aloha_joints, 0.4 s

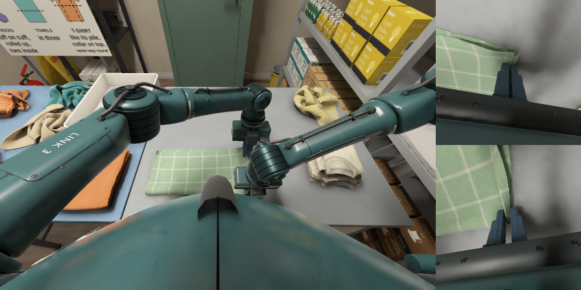R joints 88 30 -122 127 55 -67 108, 328 -96 845, 21 2 -98, 1 -100 -2, 10. L joints 76 -11 -100 51 92 -82 -118, 450 -98 846, -18 2 -98, -1 -100 -2, 2. Torso joints 425. Base. Head 0 53. Camera 104 0 1345, 61 0 -79, 0 -100 0
[1.329, -0.192, -1.740, 0.888, 1.611, -1.426, -2.060, 0.02, 1.540, 0.515, -2.131, 2.217, 0.951, -1.173, 1.882, 0.09, 0.425, 0.000, 0.000, 0.000, 0.000, 0.919]

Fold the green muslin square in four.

[1.364, -0.108, -1.710, 1.004, 1.630, -1.439, -2.042, 0.00, 1.585, 0.465, -2.090, 2.223, 1.036, -1.213, 1.895, 0.05, 0.431, 0.000, 0.000, 0.000, 0.000, 0.918]
